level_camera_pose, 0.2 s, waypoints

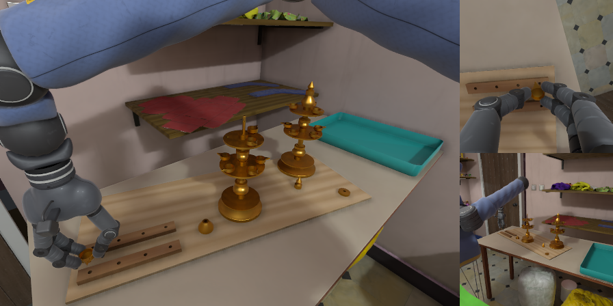R -279 398 300, 0 100 0, -97 0 -25, 16, tips 0 -21 177, 15 18 178, -15 18 178. Camera 478, 1 49 87, 100 -2 0
R430599325500600500403500475016t500500500i500500500m500500500

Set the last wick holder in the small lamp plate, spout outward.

R436593330500600500413500451001t500506498i500495498m500497498
